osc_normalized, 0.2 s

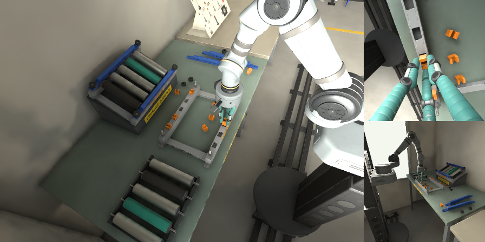R 467 71 81, 0 0 -100, 88 48 0, 19. Base. Camera 329 596 799, 35 -49 -80, -88 -47 -10

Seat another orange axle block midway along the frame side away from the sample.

[-0.004, 0.002, -0.021, 0.000, 0.000, -0.041, 0.84, 0.000, 0.000, 0.000]
